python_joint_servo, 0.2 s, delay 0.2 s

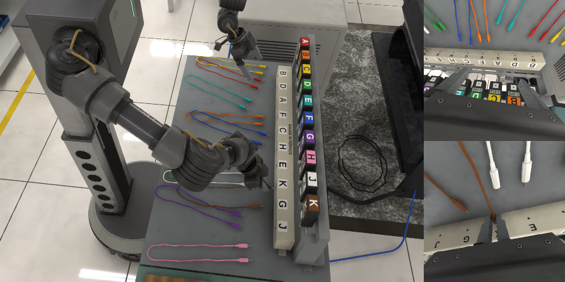R joints 71 28 -116 85 -34 -38 138, 597 -223 44, 49 -1 -87, 1 100 0, 11. L joints 91 33 -114 122 -57 -42 156, 527 177 226, 53 -14 -84, 25 97 0, 110. Torso joints 929. Base. Camera 473 -879 1178, -6 59 -81, 99 11 1
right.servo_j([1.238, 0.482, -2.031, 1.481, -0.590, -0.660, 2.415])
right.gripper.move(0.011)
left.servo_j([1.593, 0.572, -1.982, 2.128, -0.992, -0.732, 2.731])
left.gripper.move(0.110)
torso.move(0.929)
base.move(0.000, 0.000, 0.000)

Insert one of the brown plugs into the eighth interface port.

right.servo_j([1.238, 0.450, -2.011, 1.373, -0.587, -0.585, 2.373])
right.gripper.move(0.000)
left.servo_j([1.591, 0.572, -1.980, 2.117, -0.985, -0.725, 2.718])
